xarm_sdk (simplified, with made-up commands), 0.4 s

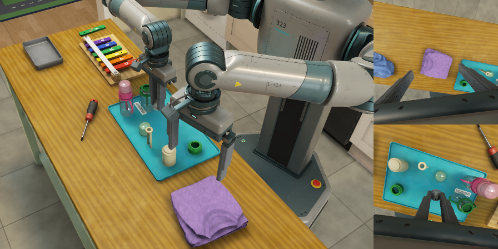R 475 -269 118, 1 1 -100, -18 -98 -1, 24. L 703 58 303, 0 0 -100, 0 -100 0, 128. Camera 1188 387 1002, -56 -42 -71, -63 77 4
right.set_servo_cartesian([475.1, -269.4, 117.6, -179.5, -0.3, -10.2])
right.set_gripper_position(159)
left.set_servo_cartesian([702.7, 58.1, 303.4, -179.9, 0.1, 0.1])
left.set_gripper_position(850)

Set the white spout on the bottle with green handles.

right.set_servo_cartesian([435.9, -351.8, 146.3, -179.8, 0.0, -10.2])
right.set_gripper_position(147)
left.set_servo_cartesian([702.9, 58.1, 303.3, -180.0, 0.1, 0.1])
